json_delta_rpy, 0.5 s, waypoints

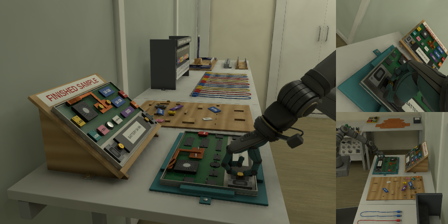R 494 293 785, 0 0 -100, 98 -17 0, 5, tips 14 26 90, 15 50 92, 6 38 59. Base. Camera 622 885 1124, 6 -95 -30, -100 -6 -1

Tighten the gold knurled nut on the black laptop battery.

{"arm": {"position": {"x": -0.1, "y": 0.0, "z": -1.0}, "rotation": {"roll": 0.0, "pitch": 0.0, "yaw": -0.1}, "grip": 0.08, "thumb": {"thumb_x": -10.1, "thumb_y": -0.4, "thumb_z": -0.4}, "index": {"index_x": 9.6, "index_y": 0.7, "index_z": -0.3}, "middle": {"middle_x": 0.0, "middle_y": 0.0, "middle_z": -0.7}}, "base": {"forward": 0.1, "left": 0.1, "turn_left": 0.0}}
